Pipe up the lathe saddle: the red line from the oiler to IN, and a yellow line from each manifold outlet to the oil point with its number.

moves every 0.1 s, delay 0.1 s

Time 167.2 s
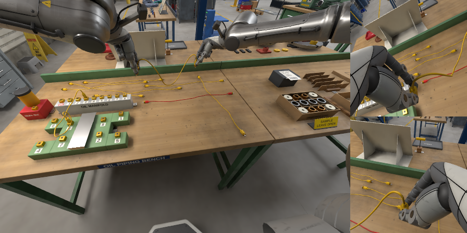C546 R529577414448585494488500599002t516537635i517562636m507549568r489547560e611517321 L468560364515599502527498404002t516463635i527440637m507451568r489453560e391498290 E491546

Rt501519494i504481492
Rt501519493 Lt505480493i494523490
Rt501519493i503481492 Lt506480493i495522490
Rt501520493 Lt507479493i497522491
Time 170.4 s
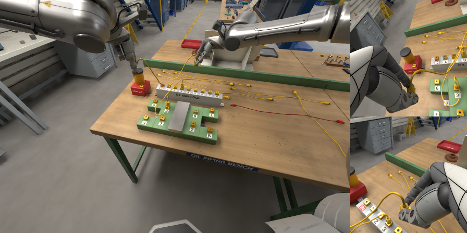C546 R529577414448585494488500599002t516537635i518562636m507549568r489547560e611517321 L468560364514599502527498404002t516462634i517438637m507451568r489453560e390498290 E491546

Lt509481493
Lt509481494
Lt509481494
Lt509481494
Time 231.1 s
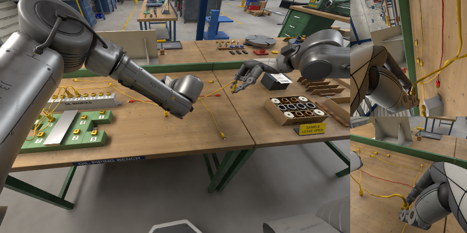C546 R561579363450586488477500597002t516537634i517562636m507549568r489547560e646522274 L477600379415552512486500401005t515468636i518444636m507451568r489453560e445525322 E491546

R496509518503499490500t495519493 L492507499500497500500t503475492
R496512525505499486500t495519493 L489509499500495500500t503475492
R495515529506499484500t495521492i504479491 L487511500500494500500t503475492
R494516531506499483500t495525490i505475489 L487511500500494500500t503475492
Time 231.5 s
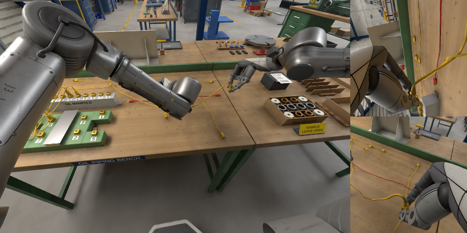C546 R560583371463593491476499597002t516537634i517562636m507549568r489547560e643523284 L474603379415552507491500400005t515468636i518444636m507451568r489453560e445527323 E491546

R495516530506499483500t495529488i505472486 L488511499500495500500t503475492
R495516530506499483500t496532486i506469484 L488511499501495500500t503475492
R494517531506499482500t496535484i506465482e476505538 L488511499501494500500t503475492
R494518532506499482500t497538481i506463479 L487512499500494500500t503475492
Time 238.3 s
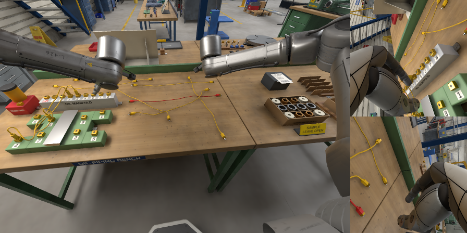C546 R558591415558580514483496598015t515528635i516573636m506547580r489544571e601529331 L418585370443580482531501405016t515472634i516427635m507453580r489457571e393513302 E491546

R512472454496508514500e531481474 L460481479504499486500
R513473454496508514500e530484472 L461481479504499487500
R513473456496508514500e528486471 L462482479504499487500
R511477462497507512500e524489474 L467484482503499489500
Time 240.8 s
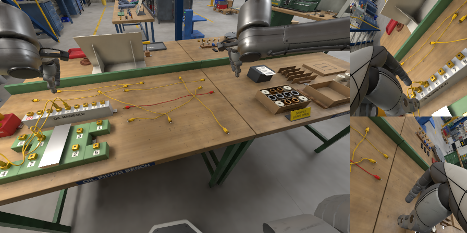C546 R566573385531595500501500600015t515528635i516573636m506547580r489544571e627517312 L394574357471595489533500406016t515472634i516427635m507453580r489457571e367512263 E491546

B515554452
B512547458
B509537466
B506525477
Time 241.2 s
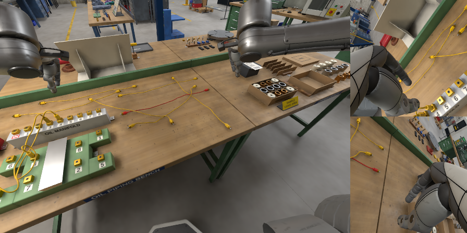C546 R566574385531595500501500600015t515528635i516573636m506547580r489544571e627517310 L394574357471595489533499406016t515472634i516427635m507453580r489457571e367512264 E491546

B503512489
hold
hold
L501499499
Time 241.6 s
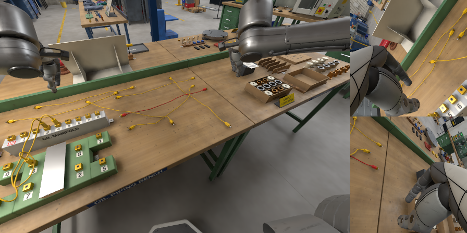C546 R567574385531595500501500600015t515528635i516573636m506547580r489544571e626517309 L394574357471595489533500406016t515472634i516427635m507453580r489457571e364511266 E491546

hold
hold
hold
hold
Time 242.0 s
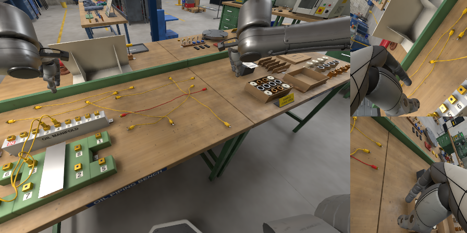C546 R566574385531595500501500600015t515528635i516573636m506547580r489544571e626517309 L394574357471595489533499406016t515472634i516427635m507453580r489457571e364512266 E491546

hold
R496501497500502500500
R490504495501505501500
R481509492501509501500
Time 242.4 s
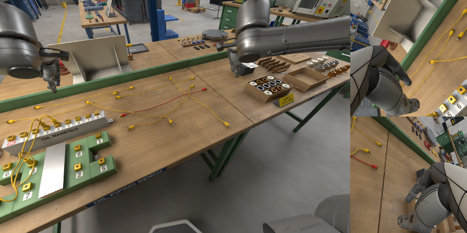C546 R565574384531595499503500600015t515528635i516573636m506547580r489544571e625517310 L394574357471595489533500406016t515472634i516427635m507453580r489457571e364512266 E491546

R473512489501512501500
R468514488501515502500
R466516487501517502500
R464518485501517502500e462501528
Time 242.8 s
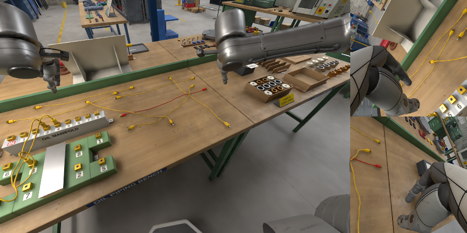C546 R553580380527596495523498597015t515528635i516573636m506547580r489544571e617518318 L394574357471595489533500406016t515472634i516427635m507453580r489457571e364512266 E491546

R463518484501518502500
R463517484501518502500
R462518485501518502500e452497522
R462519485501518502500e447487517
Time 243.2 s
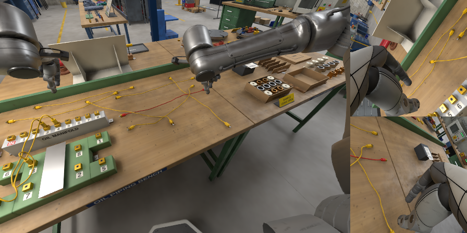C546 R537588373523597490548498588015t515528635i516573636m506547580r489544571e600520329 L394574357471595489533500406016t515472634i516427635m507453580r489457571e364512266 E491546

R462518484501519502500e446488514
R463517484501519503500e446488510
R464517485501518503500e449495508
R464518485501518503500e452504508
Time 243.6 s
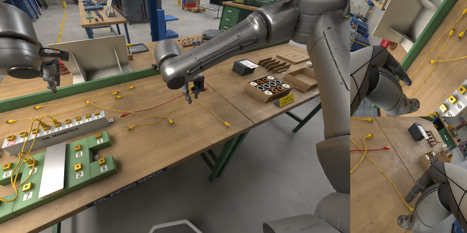C546 R520597367516598487570498571015t515528635i516573636m506547580r489544571e577514335 L394574357471595489533500406016t515472634i516427635m507453580r489457571e364512265 E491546

R465520485501517502500e452504505
R472523488501514502500e458507504
R479526490501511502500
R488531494500507502500
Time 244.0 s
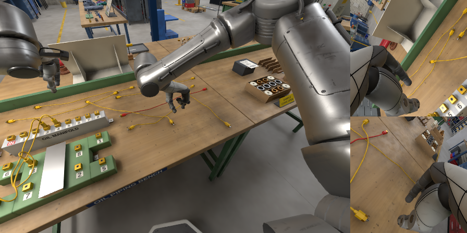C546 R506607361510598485585499552015t515528635i516573636m506547580r489544571e557515337 L394574357471595489533500406016t515472634i516427635m507453580r489457571e365512266 E491546

R494533497500503501500
R498526498
R500517498
R501507499
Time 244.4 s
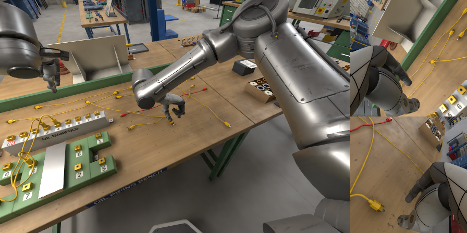C546 R503619360509598484587500548015t515528635i516573636m506547580r489544571e551524340 L394574357471595489533499406016t515472634i516427635m507453580r489457571e364511265 E491546

hold
R502499499
hold
hold
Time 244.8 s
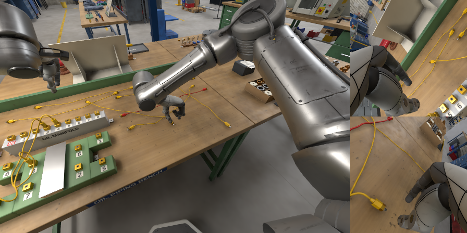C546 R503620360509598485587500549015t515528635i516573636m506547580r489544571e551525340 L394574357471595489533500406016t515472634i516427635m507453580r489457571e364511266 E491546

hold
R501499500
R501500500
R502500500
hold
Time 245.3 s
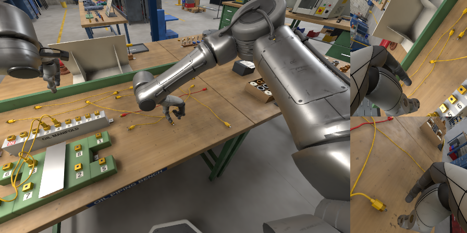C546 R503621360509598485587500549015t515528635i516573636m506547580r489544571e551526340 L394574357471595489533500406016t515472634i516427635m507453580r489457571e364512266 E491546

hold
hold
R496504507t500502500i500498500
R491509515
R487515522
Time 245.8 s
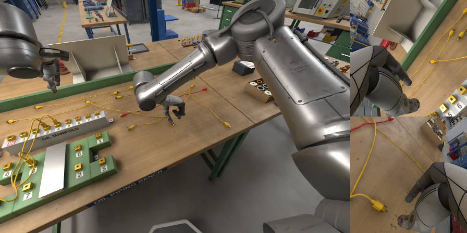C546 R502621362508598485587500549015t515529635i516572636m506547580r489544571e550527341 L394574357471595489533500406016t515472634i516427635m507453580r489457571e364512266 E491546

R485519526501499500500i500499499
R489520519
R496518508e489514500
R500513501
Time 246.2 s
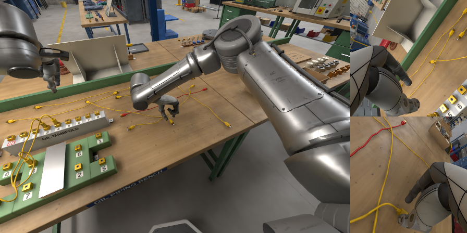C546 R496629371509598484587500549012t515530635i517570635m506547580r489544571e543535341 L394574357471595489533499406016t515472634i516427635m507453580r489457571e365511265 E491546

R501509499
hold
R501502499
hold
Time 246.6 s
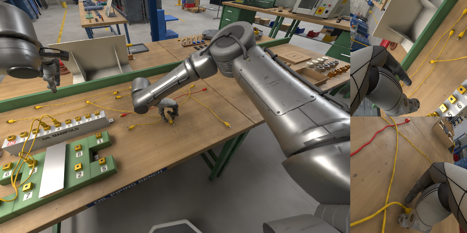C546 R496633372509599485587500549012t515530635i517570635m506547580r489544571e542538341 L394574357471595489533500406016t515472634i516427635m507453580r489457571e364511266 E491546

hold
Rt501504500i500498500
R501502499500500500500t501505500i500496500
Rt501506500
Rt501507499i500496500
Rt501507499i500496500
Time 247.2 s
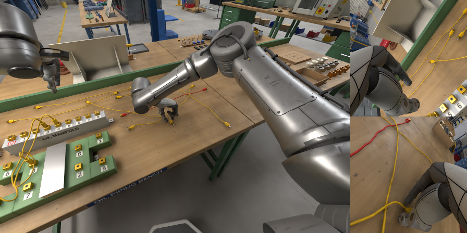C546 R496633372508599485587500550009t515532635i517567635m506547580r489544571e542538342 L394574357471595489533500406016t515472634i516427635m507453580r489457571e365512266 E491546

Rt501508499i500496500
Ri500496500
Rt501506500i501495500
Rt501505500i501495500
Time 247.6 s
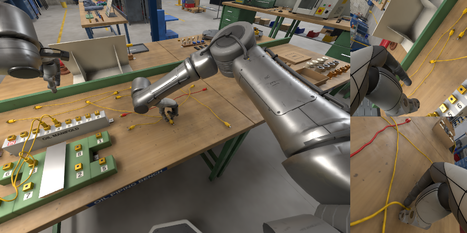C546 R496633372508599485587500550002t516538635i517564636m506547580r489544571e542538342 L394574357471595489533500406016t515472634i516427635m507453580r489457571e365512266 E491546

Rt501505500i501494500
Rt501506500i501493500
Rt500506498i501492497
Rt502518493i503480492m500500498r500500498
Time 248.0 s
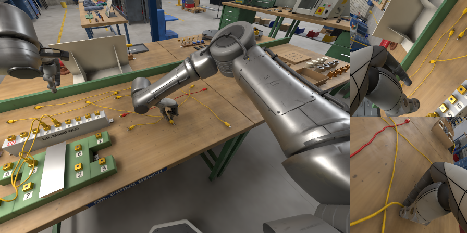C546 R496633372509599486587499549000t517542635i517560637m506547580r489544571e541538342 L394574357471595489533500406016t515472634i516427635m507453580r489457571e364512266 E491546

Rt503526490i505474489m500500496r500500497
Rt502521493i503481493r500500497
Rt502515495i503487495m501500497r500500497
Rt501510497i500490496m501500497r500501498
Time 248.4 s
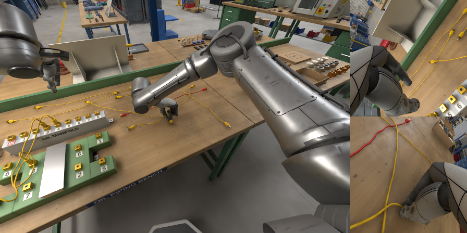C546 R496633372509599485587500550000t517543635i519558636m506547576r489544568e542538341 L394574357471595489533500406016t515472634i516427635m507453580r489457571e364512266 E491546

Rt501511497i497490496m500500499
Rt502512497
Rt502514496i501489496
Rt502516496i502488496
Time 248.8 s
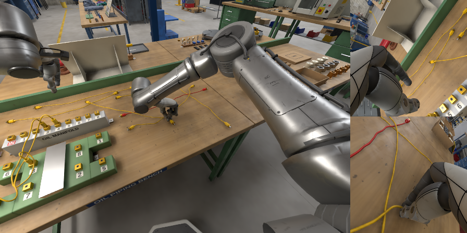C546 R496633372509599485587500549000t517542635i518556636m507547574r489544566e542537341 L394574357471595489533500406016t515472634i516427635m507453580r489457571e364512266 E491546

Rt502517495i502486495
Rt502518494i502484494m500500499
Rt502518494r500500499
Rt502519493i503481493
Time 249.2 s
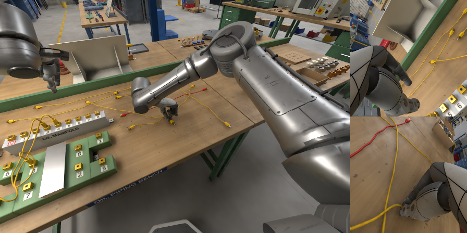C546 R496633372508599485587500550000t517543636i518557636m507547574r489544566e542537342 L394574357471595489533500406016t515472634i516427635m507453580r489457571e365512266 E491546

Rt502520493i503480492m500501499
Rt503521492i504479491r500500499
Rt502522492i501479491m500500498
Rt503522492r500501499
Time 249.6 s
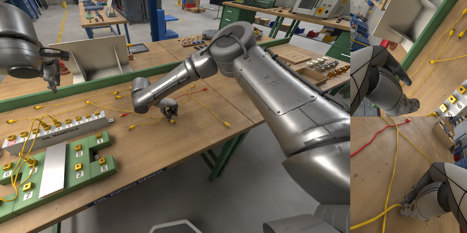C546 R496633372508599485587500550000t518545635i522555636m507548573r489544565e542538342 L394574357471595489533500406016t515472634i516427635m507453580r489457571e365512266 E491546

Rt503523491i503478490r500501499
Rt503524490i503477489m500501499r500501499
Rt503526489i503476488r500500499
Rt503527488i505475488m500501499r500500499
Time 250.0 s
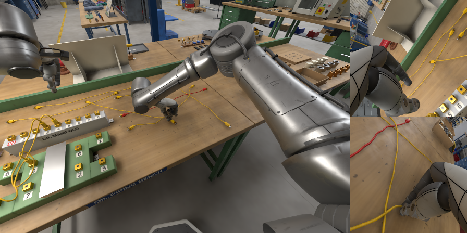C546 R496633372508599485587500549000t517545635i518555636m507547571r489546564e542538341 L394574357471595489533500406016t515472634i516427635m507453580r489457571e365512266 E491546

Rt503528488i505474488m500500499r500500498
Rt504529487i505473486
Rt504530487i506472486m500500499
Rt504531486i506471485m500500498r500501499
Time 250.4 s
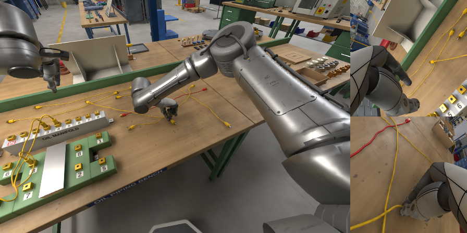C546 R496633372508599485587500549000t517545635i518555636m507548570r489546562e542538341 L394574357471595489533500406016t515472634i516427635m507453580r489457571e365512266 E491546

R502502498t503529487i505473487m500500499
R502500498t501514493i502487494m500499503r500499503
R502496498t498494498i499508499m500500506r500499506
R503491496t498484499i498519500m500501508r500498509
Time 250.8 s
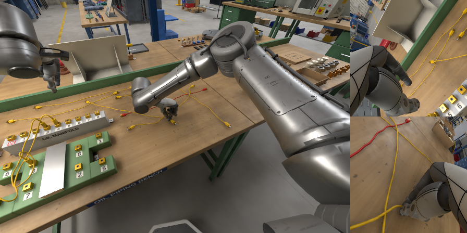C546 R496633372508599485587500549000t517544635i518555635m507548570r489546562e542537341 L394574357471595489533499406016t515472634i516427635m507453580r489457571e365511266 E491546

R505485491t497483499i498521500m500501505r500498507
R509480484t498488500i498517500
R512478480t499497500i499510500m500500502
R513481479
